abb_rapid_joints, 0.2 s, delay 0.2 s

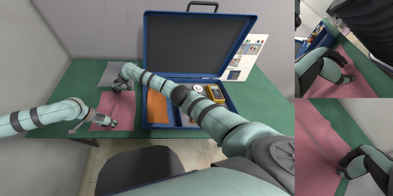R joints 67 11 -48 57 89 -69 -17, 557 83 793, 0 0 -100, 20 98 0, 9, tips 13 29 104, 18 47 105, 3 54 105. L joints 57 67 -72 123 106 -53 -31, 337 136 798, 0 0 -100, 21 98 0, 31, tips 12 -18 105, 18 -61 105, 3 -61 105. Torso joints 216. Base. Head -12 49. Camera 150 -14 1324, 52 -13 -85, -20 -98 3
T_ROB_R: MoveAbsJ [67.3,10.8,-47.7,56.5,88.8,-69.4,-16.9], vmax, fine, tool0;
T_ROB_R: g_MoveTo 9.2;
T_ROB_R: Set_thumb [12.9,28.7,104.0];
T_ROB_R: Set_index [17.9,47.4,105.0];
T_ROB_R: Set_middle [3.2,53.7,104.7];
T_ROB_L: MoveAbsJ [56.5,67.3,-72.1,122.9,105.6,-53.0,-31.2], vmax, fine, tool0;
T_ROB_L: g_MoveTo 31.0;
T_ROB_L: Set_thumb [12.4,-17.6,104.6];
T_ROB_L: Set_index [17.6,-61.2,105.2];
T_ROB_L: Set_middle [3.4,-61.3,105.2];
Set_torso [216.1];
Set_base [0.0,0.0,0.0];
Set_head [-11.6,48.8];

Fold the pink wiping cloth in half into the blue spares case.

T_ROB_R: MoveAbsJ [67.3,10.8,-47.7,56.4,88.8,-69.3,-17.0], vmax, fine, tool0;
T_ROB_R: g_MoveTo 11.4;
T_ROB_R: Set_thumb [13.2,27.2,104.1];
T_ROB_R: Set_index [18.0,48.3,105.4];
T_ROB_R: Set_middle [3.2,54.0,104.9];
T_ROB_L: MoveAbsJ [56.3,67.1,-72.1,122.5,105.5,-53.0,-31.5], vmax, fine, tool0;
T_ROB_L: g_MoveTo 30.9;
T_ROB_L: Set_thumb [12.5,-17.5,104.9];
T_ROB_L: Set_index [17.6,-61.6,105.3];
T_ROB_L: Set_middle [3.4,-61.5,105.3];
Set_base [-0.1,-0.1,0.0];
